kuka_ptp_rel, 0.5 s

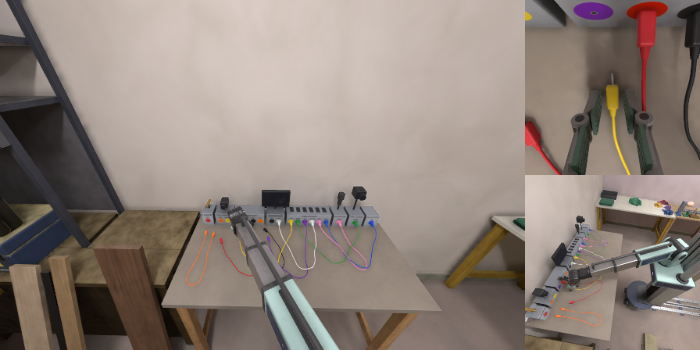R joints -25 83 140 137 -8 -66 26, 784 316 860, 33 1 -95, 3 -100 0, 26. Torso joints 677. Base. Camera 45 172 1692, 86 2 -50, 2 -100 0

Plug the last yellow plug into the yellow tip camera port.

PTP_REL {A1 0.00, A2 0.37, A3 -0.2, A4 -0.2, A5 -0.01, A6 -0.35, A7 -0.03}
GRIP(0.0)
